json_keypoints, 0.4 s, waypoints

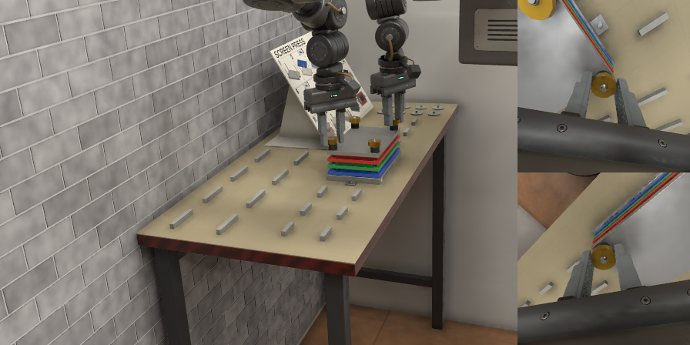R 391 -108 100, 0 0 -100, 30 95 0, 28. L 459 78 99, 0 0 -100, 60 80 0, 30. Base. Camera -280 1343 569, 57 -75 -35, -81 -58 -9
{"right": {"points": [390.5, -107.1, 220.2, 383.4, -130.2, 100.3, 397.7, -84.8, 100.2]}, "left": {"points": [459.1, 77.6, 219.4, 473.7, 97.5, 99.3, 443.9, 57.9, 99.4]}, "base": [0.0, 0.0, 0.000]}

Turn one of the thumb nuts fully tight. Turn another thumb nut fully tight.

{"right": {"points": [391.2, -107.1, 220.1, 371.7, -115.6, 100.2, 409.8, -99.5, 100.0]}, "left": {"points": [458.7, 76.3, 220.2, 480.0, 78.2, 100.2, 436.9, 75.3, 100.2]}}
